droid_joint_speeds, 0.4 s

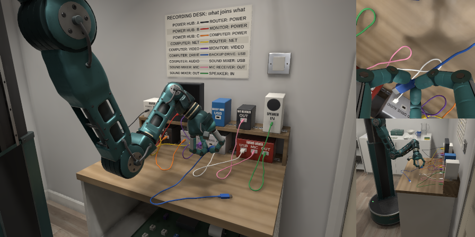R joints -50 15 114 -45 -99 -115, 420 266 101, 25 15 -96, -86 50 -15, 13, tips 0 -18 137, 7 4 131, -15 9 137. Torso joints 660. Base. Camera 261 -478 430, 8 96 -26, 100 -8 -2

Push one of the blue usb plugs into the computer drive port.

[-0.22, 0.16, -0.24, 0.18, 0.27, -0.15, 1.00, 0.000, 0.000, 0.000, 0.000, 0.000, 0.000, 0.000, 0.000, 0.000, 0.000, 0.000, 0.000, 0.000]
